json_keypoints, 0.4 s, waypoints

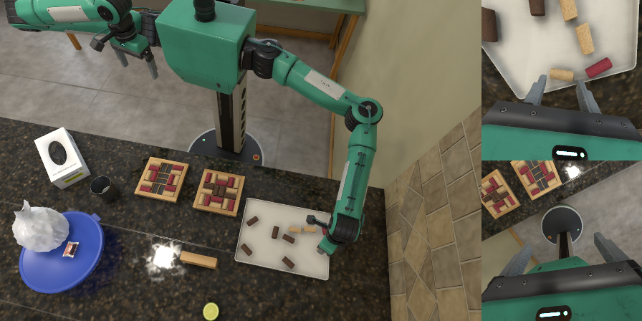R 355 -98 435, 0 0 -100, -10 -99 0, 110. L 568 663 51, 2 1 -100, -94 33 -1, 53. Base. Camera 886 453 1049, -47 -17 -87, -36 93 0
{"right": {"points": [355.0, -98.2, 554.8, 361.7, -33.6, 434.7, 348.1, -162.9, 434.9]}, "left": {"points": [565.5, 662.4, 170.7, 533.1, 675.5, 50.3, 602.1, 651.5, 51.3]}, "base": [0.0, 0.0, 0.000]}

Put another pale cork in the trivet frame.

{"right": {"points": [355.2, -98.1, 554.8, 361.8, -33.5, 434.8, 348.2, -162.8, 434.8]}, "left": {"points": [565.3, 661.4, 148.6, 532.5, 673.7, 28.1, 601.8, 650.6, 29.0]}, "base": [0.2, 0.2, 0.000]}
